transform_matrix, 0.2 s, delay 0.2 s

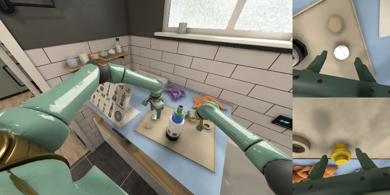R 655 -18 916, 45 19 -87, -40 91 -1, 74. L 540 211 951, 0 -2 -100, 58 81 -2, 73. Base. Camera 122 42 1444, 68 38 -63, 49 -87 0
right matrix: -0.795 -0.405 0.451 0.655 -0.355 0.914 0.195 -0.018 -0.492 -0.005 -0.871 0.916; gripper: 0.074
left matrix: -0.812 0.584 0.000 0.540 0.584 0.812 -0.020 0.211 -0.012 -0.017 -1.000 0.951; gripper: 0.073
base: 0.000 0.000 0.000

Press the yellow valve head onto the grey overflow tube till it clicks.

right matrix: -0.795 -0.405 0.452 0.655 -0.355 0.914 0.195 -0.018 -0.492 -0.006 -0.870 0.915; gripper: 0.039
left matrix: -0.812 0.584 -0.001 0.540 0.584 0.812 -0.020 0.211 -0.011 -0.017 -1.000 0.951
